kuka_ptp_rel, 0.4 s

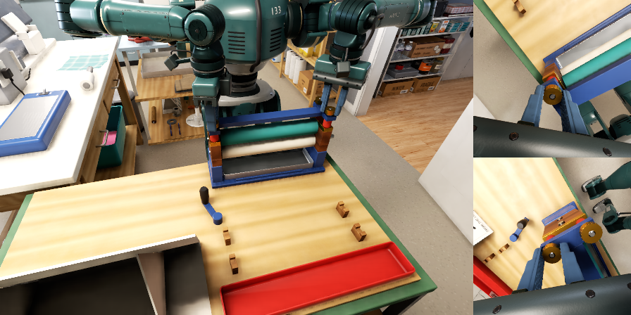R joints 115 47 -104 108 -72 89 169, 430 -197 218, 0 0 -100, -93 36 0, 25. L joints 105 31 -91 99 103 -95 -159, 444 103 218, 0 1 -100, -74 -67 -1, 25. Torso joints 406. Base. Camera 934 -265 548, -73 18 -66, 25 97 -1

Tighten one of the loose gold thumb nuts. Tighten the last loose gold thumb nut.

R: PTP_REL {A1 -1.08, A2 -0.01, A3 1.53, A4 0.23, A5 -0.85, A6 0.97, A7 -13.45}
R: GRIP(39.7)
L: PTP_REL {A1 0.24, A2 0.25, A3 -0.29, A4 -0.01, A5 0.46, A6 0.33, A7 13.63}
L: GRIP(39.6)
